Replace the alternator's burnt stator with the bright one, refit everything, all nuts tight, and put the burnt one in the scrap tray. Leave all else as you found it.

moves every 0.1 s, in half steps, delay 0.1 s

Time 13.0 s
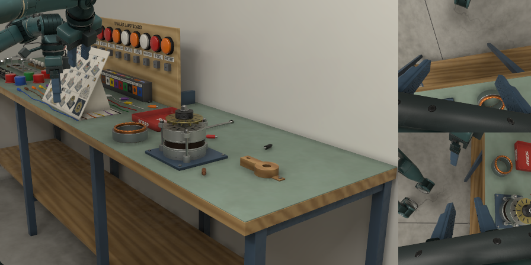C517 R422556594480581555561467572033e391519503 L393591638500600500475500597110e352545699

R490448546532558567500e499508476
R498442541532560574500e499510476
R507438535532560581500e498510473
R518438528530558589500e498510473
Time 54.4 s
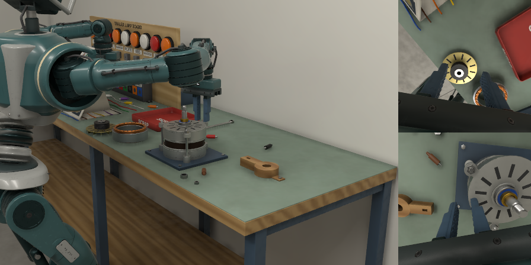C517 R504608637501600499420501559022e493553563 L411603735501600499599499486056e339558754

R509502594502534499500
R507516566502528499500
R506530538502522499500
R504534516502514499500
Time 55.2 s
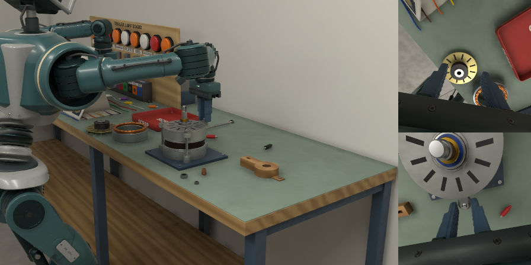C517 R506615658501600499441501581022e497554585 L411603735501600499599499486056e339558754

R500500500500500500478
hold
hold
R500500500
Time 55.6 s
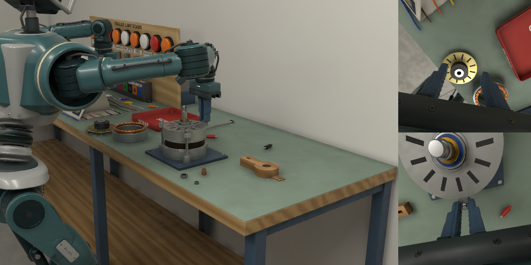C517 R506615658501600499441501581013e497554585 L411603735501600499599499486056e339558754

hold
hold
R500500500500454500500e500498500
R500500500500406500500
R500500500500388500500
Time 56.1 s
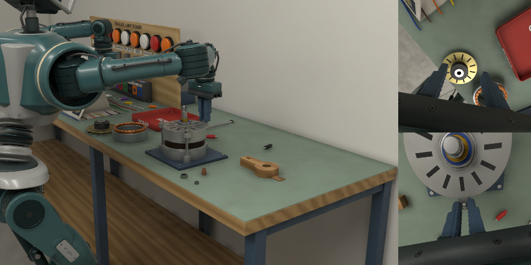C517 R506615659501600499431501573012e497554585 L411603735501600499599499486056e339558754

R500500500500388500500e501506502
R502500499500388500500
R502500499499388498500e500500500
R502500499499390498500
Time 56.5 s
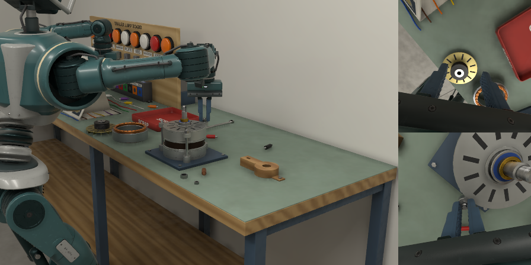C517 R506615659500600500401500487012e497555585 L411603735501600499599499486056e339558754

R502500499499398498510
R504500498499436498500
hold
hold
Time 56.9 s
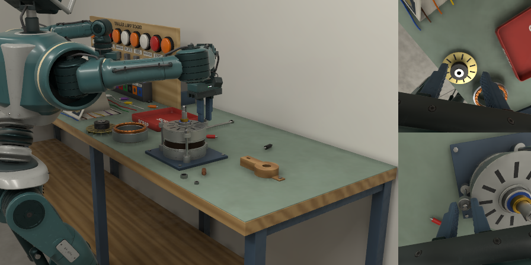C517 R506615658501600500425500433022e497556585 L411603735501600499599499486056e339558754

R502500499500500500500
R514498493
R529496490
R534498505
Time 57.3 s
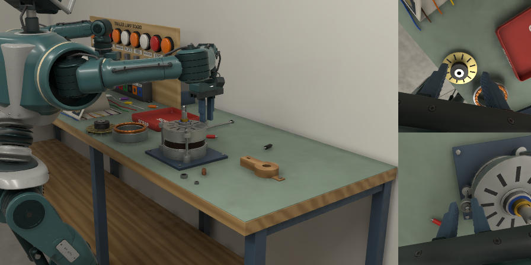C517 R508615657501600500426500433022e497556584 L411603735501600499599499486056e339558754

R533498526e499494530
R511498535
R485500528
R471500526
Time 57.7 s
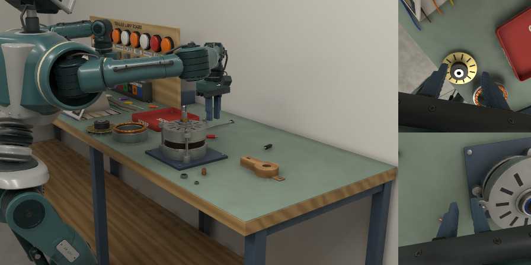C517 R512614662501600499426500433022e497556588 L411603736501600499599499486056e339558754

R471500522
R464500500
R465500475
R491500469
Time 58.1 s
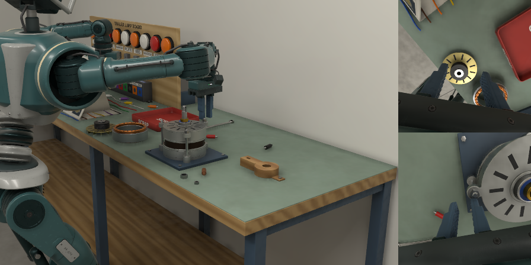C517 R506614664501600500426501433022e497556591 L411603736501600499599499486056e339558754

R518500473
R531500473
R533500477
R536500500
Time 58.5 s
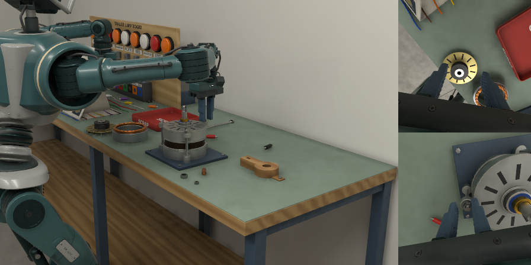C517 R508614658500600499426500433023e497556585 L411603735501600499599499486056e339558754

R535500525e499494530
R511500535
R486500530
R473500527
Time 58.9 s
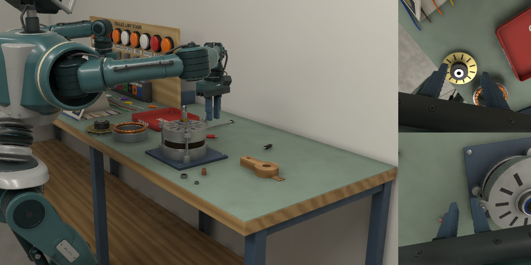C517 R512614662501600499426500433022e497555588 L411603736501600499599499486056e339558754

R471500522
R464500500
R466500477
R491500469
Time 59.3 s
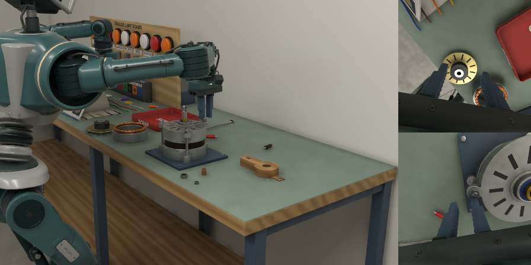C517 R506614664501600500426501433022e497555591 L411603736501600499599499486056e339558754

R518500473
R531502473
R533502477
R538500499
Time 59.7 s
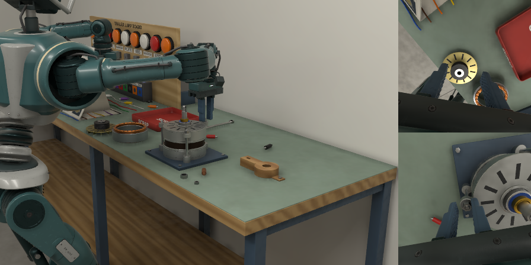C517 R508614658500600500426500433023e497556585 L411603735501600499599499486056e339558754

R535500525e499496530
R514500536e498492532
R486500530
R474500524
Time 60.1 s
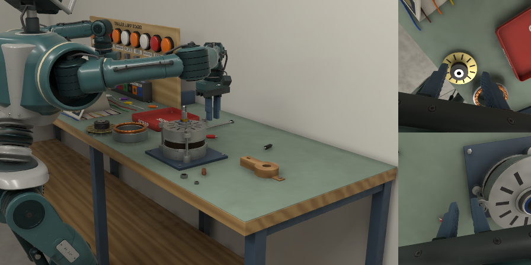C517 R512614662500600499426500433022e497555588 L411603736501600499599499486056e339558754

R472500521
R469502500
R469502473
R494498470
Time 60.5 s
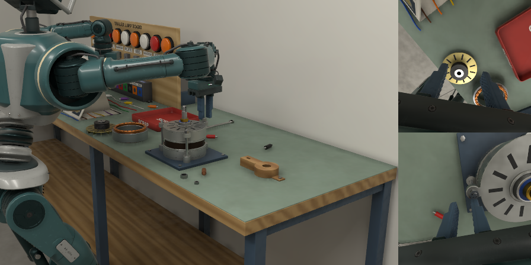C517 R506615664501600499426500433022e497555591 L411603736501600499599499486056e339558754

R515498477
R511500486
R500500491
R496498496
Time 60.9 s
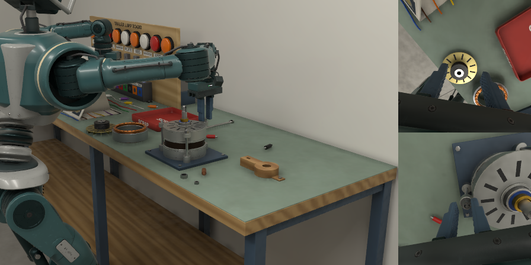C517 R506614659501600500425500433022e497556585 L411603735501600499599499486056e339558754

hold
R500500500
R500500500500500500478
hold
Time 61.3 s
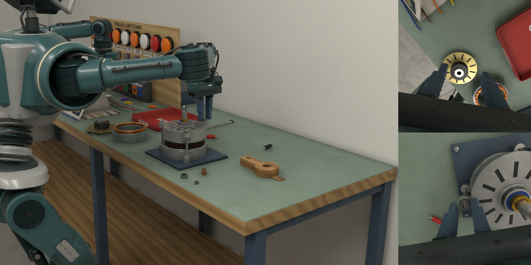C517 R506614659501600500425500433021e497556585 L411603735501600499599499486056e339558754

hold
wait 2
R503498501
R503494501
hold
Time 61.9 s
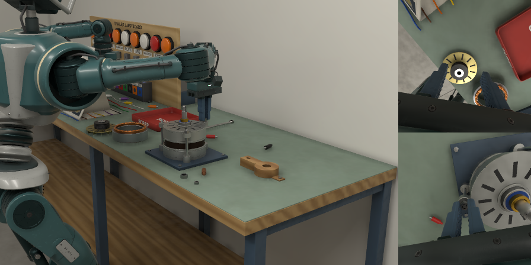C517 R506614658501600500425500433012e497556585 L411603735501600499599499486056e339558754

hold
R501498502
hold
R502496499
R503482496500502500500
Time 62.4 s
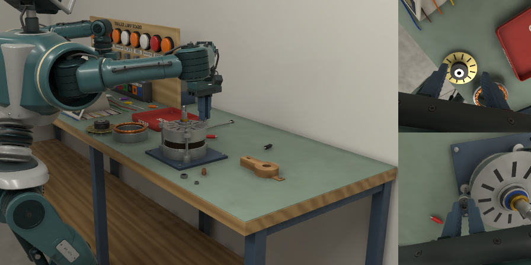C517 R506613658501600499425500433012e497555585 L411603735501600499599499486056e339558754

R503468487500506500500
R509474460500512500500e496484462
R514490430500518500500
R519498410500520500500
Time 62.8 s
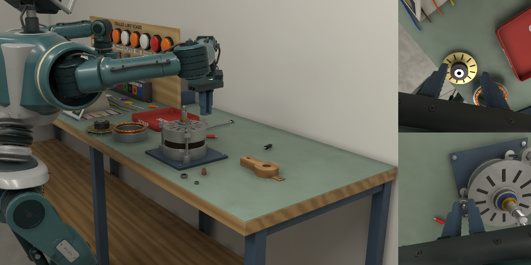C517 R507608652501600500421501438012e497553581 L411603736501600499599499486056e339558754

R522500397500522500500
R522500393498520501500
R521500391498520501500
R522500393500520500500
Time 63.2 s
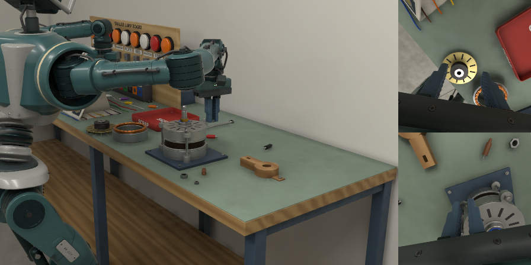C517 R512608630501600500413501451012e493555561 L411603735501600499599499486056e339558754

R523504394500520500500
R521512404500520500500
R518524417498522501500
R516542434498522501500
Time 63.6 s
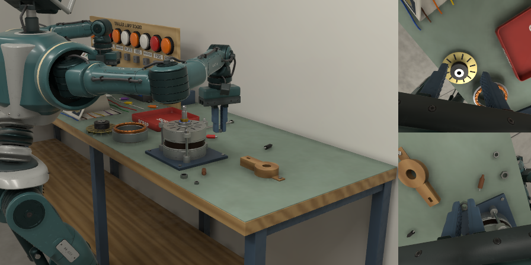C517 R516610608501600500406501466012e485559542 L411603735501600499599499486056e339558754

R511558450500520500500
R508576467500520500500
R504588482500520500500
R503592492499518498500e504506503 Le502500499
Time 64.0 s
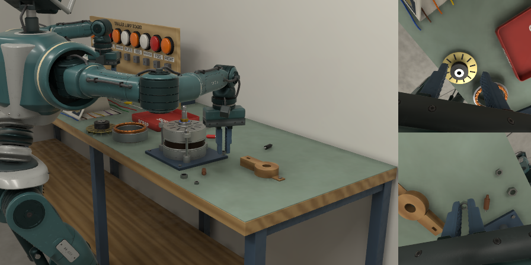C517 R519624598500600500402500481012e479563535 L411603735501600499599499486056e339558754

R502586499499514498500
R501560502
R498540501
R498518501
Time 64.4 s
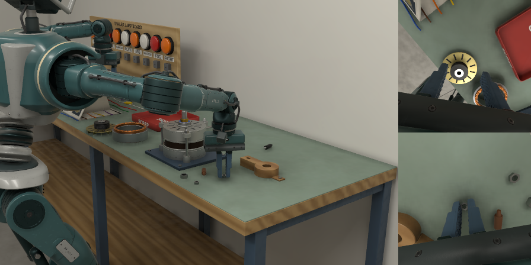C517 R519640598501600499401501489012e481565537 L411603735501600499599499486056e339558754

hold
hold
R500506500501500502510
hold
hold
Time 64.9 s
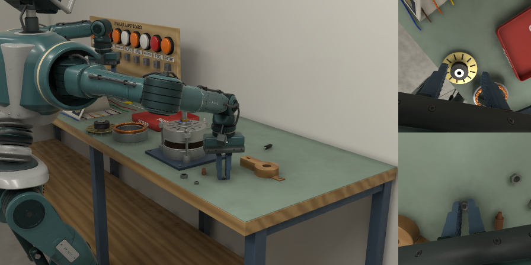C517 R519641598501600499401501489014e481565537 L411603735501600499599499486056e339558754

hold
R496500500
R496482500
R498458501500502500500
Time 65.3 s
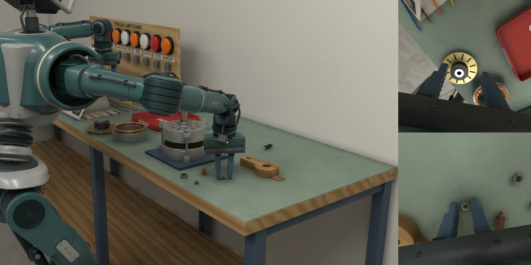C517 R519641598501600499401500489022e481565537 L411603735501600499599499486056e339558754

R500428500502510499500
R498408501500518500500
R494406505500530500500
R488416513500540500500
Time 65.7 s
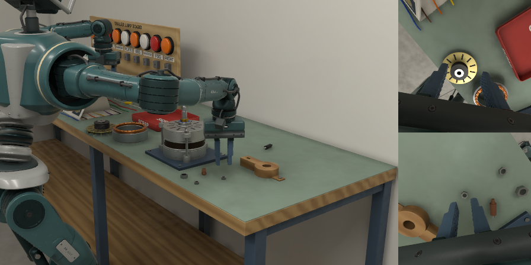C517 R518627598501600500400501497022e479563535 L411603735501600499599499486056e339558754

R478432522500544500500
R468446534500544500500
R458460546501544502500
R450474557501546502500e520478530
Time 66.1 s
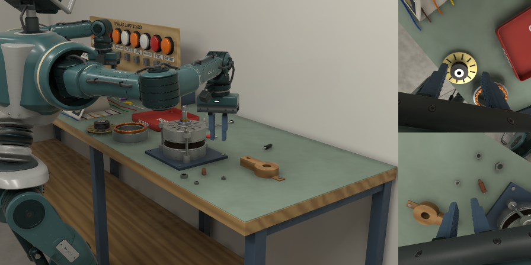C517 R514612602501600500404501528022e480561536 L411603735501600499599499486056e339558754

R439488566500546500500e525480537
R435496571500546500500e529486544
R437502570501546502500e530486550
R442506563501544502500e527484554
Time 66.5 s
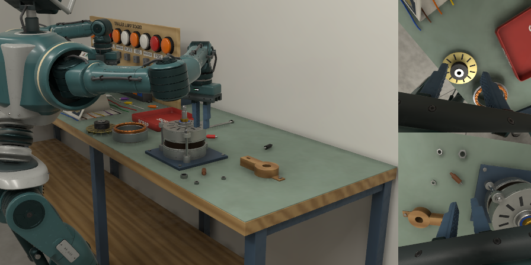C517 R501608617502600499419502559022e485557544 L411603735501600499599499486056e339558754

R460518545501538502500
R479530524501530502500
R491532509501518502500
R498526501500506500478
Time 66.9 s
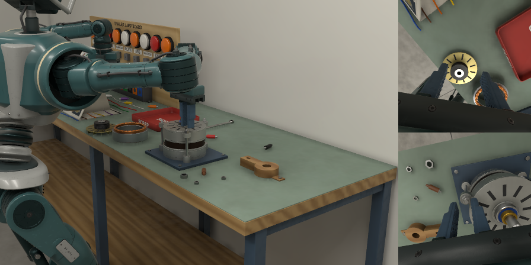C517 R492612627501600499439501579022e490556552 L411603736501600499599499486056e339558754

R500514500
R500504500
hold
hold
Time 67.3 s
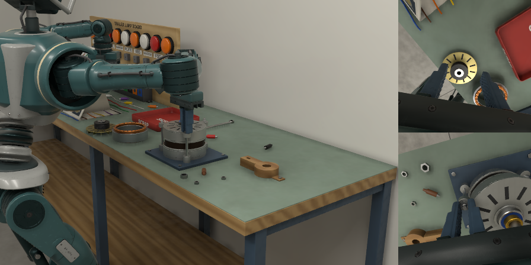C517 R492615627501600499441501581012e490557553 L411603735501600499599499486056e339558754

hold
R500500500500454500500
R500500500500406500500
R500500500500388500500e499500498
R500500500500388500500
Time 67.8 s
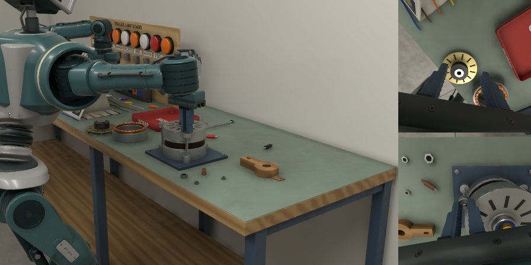C517 R492615627501600499418501557012e490557553 L411603735501600499599499486056e339558754

R500500500500388500500
R500500500500390500500
R502500499500390500500e499496503
R503500501499396498510
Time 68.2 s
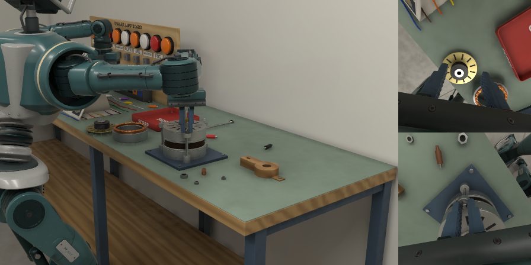C517 R492615627500600500403500477012e490558552 L411603735501600499599499486056e339558754

R503500501499436498500
R503500501500478500500
hold
R502500499
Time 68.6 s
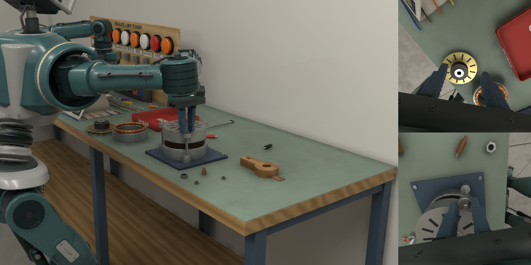C517 R492615627500600500425500433022e490558552 L411603735501600499599499486056e339558754

R515498490
R529498487
R534498505
R531498527
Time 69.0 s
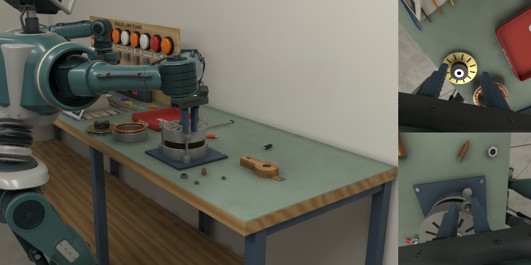C517 R495615625500600500426500433023e489558551 L411603735501600499599499486056e339558754

R511498535
R486500530
R471500528
R469500522
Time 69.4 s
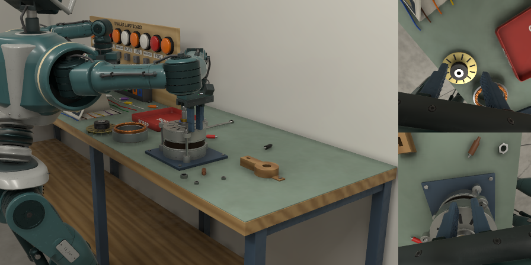C517 R498615631500600500425500433022e492557556 L411603735501600499599499486056e339558754

R466500499
R468502476
R490502467
R514500470e488496472
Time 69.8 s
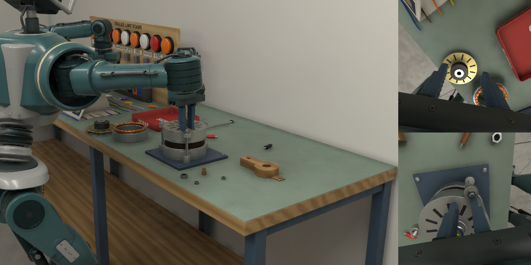C517 R491614632501600500425501433022e492557557 L411603736501600499599499486056e339558754

R531500473
R531500478
R536500500
R535500525
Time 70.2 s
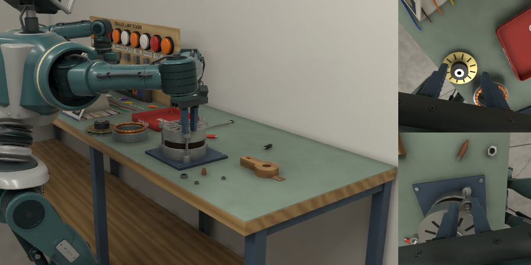C517 R495614625500600500425500433023e489558551 L411603735501600499599499486056e339558754

R512500537
R485500528
R472500525
R469500522
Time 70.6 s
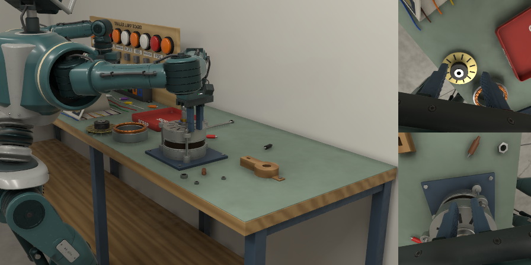C517 R498615631501600500425500434022e492557556 L411603736501600499599499486056e339558754

R466500499
R467502474498500501500
R490502467
R515502472
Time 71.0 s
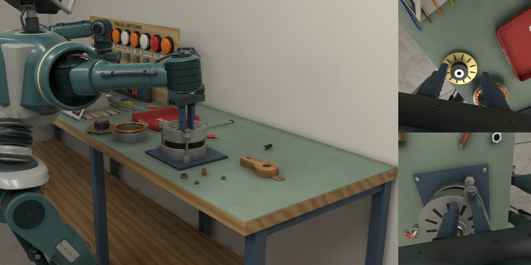C517 R491614631501600500426501433022e492557557 L411603736501600499599499486056e339558754

R531500473
R533500477
R536500500
R531500527e511488526
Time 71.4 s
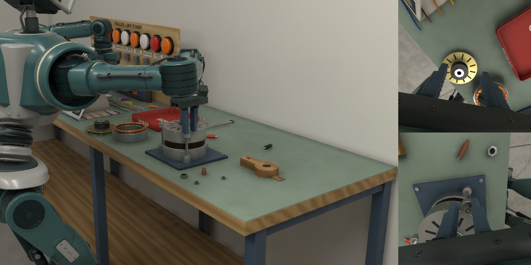C517 R495615625500600499425499433023e490558551 L411603735501600499599499486056e339558754

R509500531e512490528
R486500525e508494521
R476500523
R471500522
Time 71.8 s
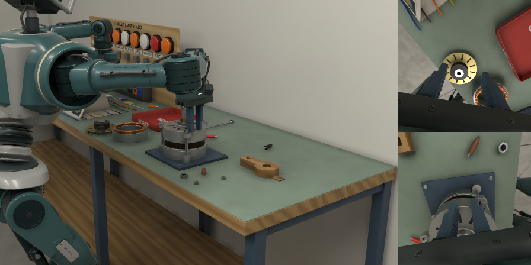C517 R498615631501600500425500433022e492557557 L411603736501600499599499486056e339558754

R466500499
R469500475
R494500470
R514500475
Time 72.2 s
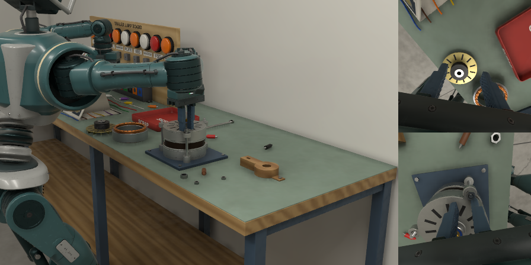C517 R491615631501600500425500433022e492557557 L411603736501600499599499486056e339558754

R512498485
R500498491
R496498496
hold
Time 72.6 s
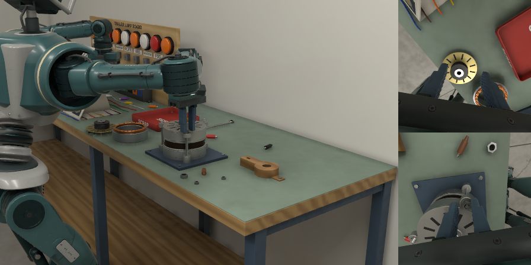C517 R492614627501600499425500433022e490557553 L411603735501600499599499486056e339558754

hold
R500500500500500500478
hold
hold
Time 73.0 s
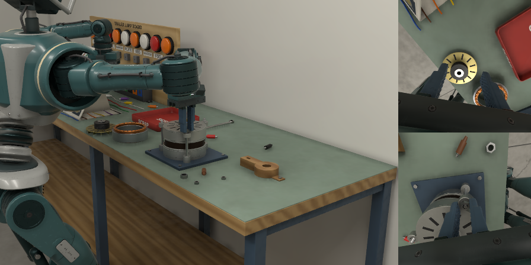C517 R492614627501600499425500433014e490557553 L411603735501600499599499486056e339558754

hold
hold
R501498502
R501494502
hold
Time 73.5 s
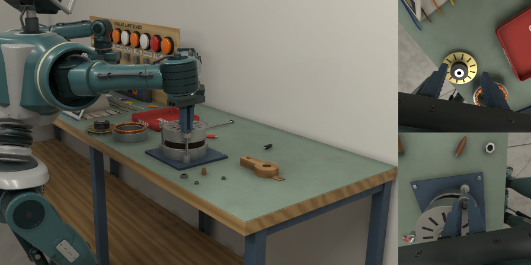C517 R492614627501600499425500433012e490557553 L411603735501600499599499486056e339558754

hold
hold
R504482498500502500500
R511468495500506500500
R530474485502516499500
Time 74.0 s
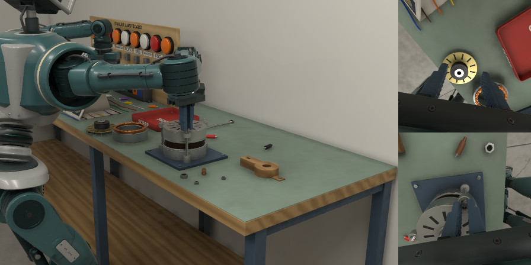C517 R492612627500600499425500434012e490557553 L411603735501600499599499486056e339558754

R550488475500524500500
R569498463500528500500
R578504459500528500500
R572516461500528500500
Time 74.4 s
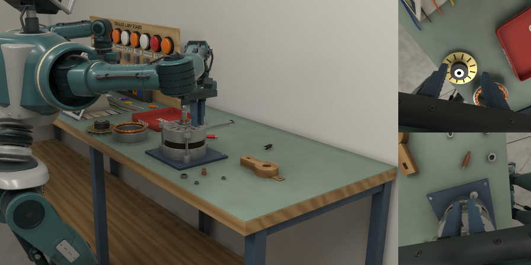C517 R502608622500600500415500447012e488557548 L411603735501600499599499486056e339558754

R562530468499530498500e495506489
R546548477499530498500e497506495
R534562483499528498500
R521580489500528500500
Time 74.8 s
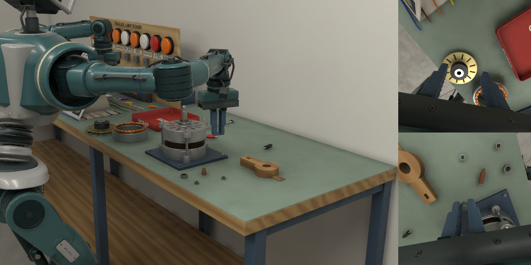C517 R516615614500600499406500467012e487559546 L411603735501600499599499486056e339558754

R512590496502528499500
R504588498502522499500
R500576500500514500500
R500552500500508500500
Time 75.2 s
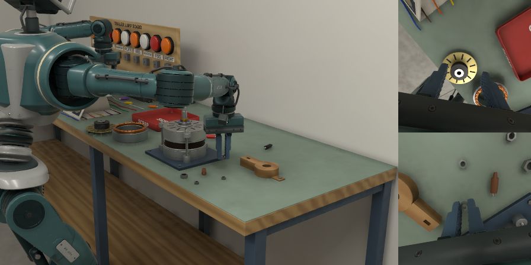C517 R519633613500600499401500486012e487564547 L411603735501600499599499486056e339558754

R498532501
R498514501
R500504500
R500504500
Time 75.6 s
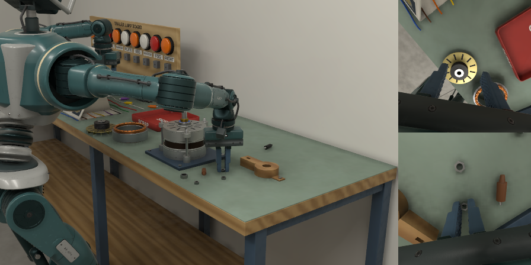C517 R519641613501600499401501489012e488566548 L411603735501600499599499486056e339558754

hold
R500504500500500500510
hold
hold
hold
